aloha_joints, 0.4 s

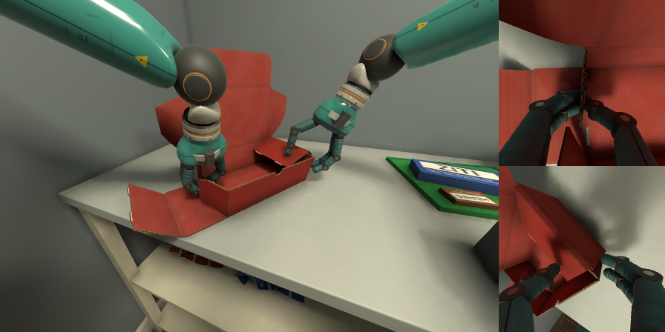R joints 91 51 -97 71 -53 50 -58, 578 -135 891, 9 46 -89, -14 -87 -46, 62, tips 0 -41 146, 12 36 146, -12 40 146. L joints 96 38 -101 92 -107 67 22, 519 105 848, 30 16 -94, 50 -87 1, 0, tips 0 6 144, 12 -7 146, -12 -8 146. Torso joints 483. Base. Head 0 28. Camera 198 0 1068, 88 0 -47, 0 -100 0
[1.681, 0.655, -1.770, 1.605, -1.873, 1.175, 0.377, 0.00, 0.000, 0.006, 0.144, 0.012, -0.007, 0.146, -0.012, -0.008, 0.146, 1.592, 0.882, -1.689, 1.231, -0.925, 0.873, -1.004, 0.49, 0.000, -0.041, 0.146, 0.012, 0.036, 0.146, -0.012, 0.040, 0.146, 0.483, 0.000, 0.000, 0.000, 0.002, 0.488]

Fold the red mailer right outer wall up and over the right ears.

[1.667, 0.652, -1.773, 1.586, -1.868, 1.160, 0.357, 0.00, 0.000, -0.024, 0.124, 0.012, 0.019, 0.132, -0.012, 0.016, 0.133, 1.625, 0.813, -1.711, 1.156, -0.947, 0.907, -0.963, 0.51, 0.000, -0.041, 0.146, 0.012, 0.040, 0.147, -0.012, 0.040, 0.147, 0.482, 0.000, 0.000, 0.000, 0.001, 0.488]
